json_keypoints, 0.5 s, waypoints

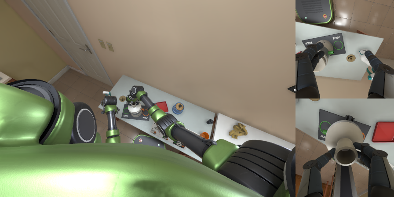R 421 229 246, 2 -3 -100, 48 -88 4, 38, tips 0 -27 144, 12 28 146, -12 28 146. L 319 399 276, 0 0 -100, 15 99 0, 103, tips 0 60 146, 12 -60 147, -12 -60 147. Base. Camera 93 16 1116, 43 10 -90, 22 -97 0
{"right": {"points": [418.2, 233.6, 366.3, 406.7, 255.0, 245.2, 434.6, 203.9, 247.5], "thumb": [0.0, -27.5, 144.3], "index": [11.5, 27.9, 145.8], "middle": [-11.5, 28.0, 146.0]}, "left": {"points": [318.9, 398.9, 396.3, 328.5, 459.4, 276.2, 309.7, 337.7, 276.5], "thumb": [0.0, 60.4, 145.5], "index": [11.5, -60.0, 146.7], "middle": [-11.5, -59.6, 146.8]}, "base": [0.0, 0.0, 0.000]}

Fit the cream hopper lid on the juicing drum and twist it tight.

{"right": {"points": [421.5, 233.1, 364.1, 424.7, 249.8, 243.3, 416.7, 206.7, 245.1], "thumb": [0.0, 4.8, 130.6], "index": [11.5, 1.6, 137.1], "middle": [-11.5, 0.5, 136.3]}, "left": {"points": [318.8, 398.4, 396.5, 328.5, 459.3, 276.5, 309.6, 337.2, 276.6], "thumb": [0.0, 60.6, 145.5], "index": [11.5, -60.1, 146.8], "middle": [-11.5, -60.3, 146.6]}, "base": [0.1, 0.0, 0.000]}
